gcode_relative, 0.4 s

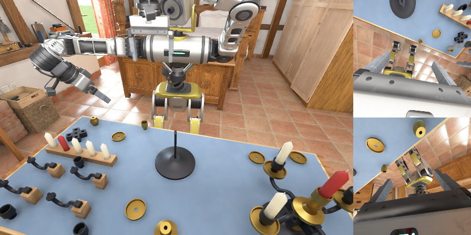R 331 -294 168, -47 34 -82, -59 -81 0, 110. L 336 -63 325, 0 0 -100, 0 -100 0, 110. Base. Camera 895 63 488, -81 -6 -59, -8 100 1

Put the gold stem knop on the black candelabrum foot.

T1 G91 G1 X1.1 Y-4.8 Z-6.1 A-0.2 B0.0 C0.0 S70.0
T2 G91 G1 X0.9 Y8.5 Z-4.0 A0.0 B0.0 C1.0 S110.0
